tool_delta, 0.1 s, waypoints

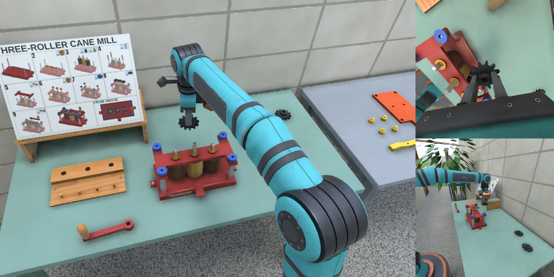R -40 680 751, 0 100 1, -1 -1 100, 29. Camera 869, 3 72 69, 100 -4 0

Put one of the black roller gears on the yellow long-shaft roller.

R482416467501500489471
